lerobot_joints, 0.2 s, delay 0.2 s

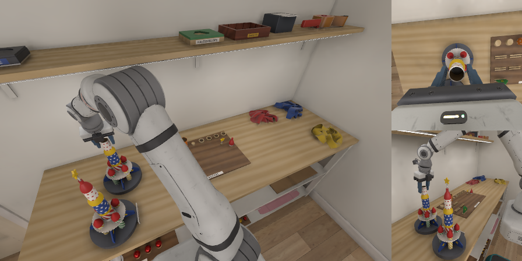R joints -27 32 89 -10 47 34, 634 264 1060, 25 -1 -97, -1 -100 1, 48. Torso joints 547. Camera 0 115 1586, 68 -31 -66, -42 -91 0
{"j1.pos": -27.2, "j2.pos": 32.4, "j3.pos": 88.7, "j4.pos": -9.7, "j5.pos": 46.7, "j6.pos": 33.8, "grip.pos": 44, "t1.pos": 546.8}

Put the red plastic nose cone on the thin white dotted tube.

{"j1.pos": -27.0, "j2.pos": 30.0, "j3.pos": 86.3, "j4.pos": -9.0, "j5.pos": 51.3, "j6.pos": 32.6, "grip.pos": 44, "t1.pos": 546.8}
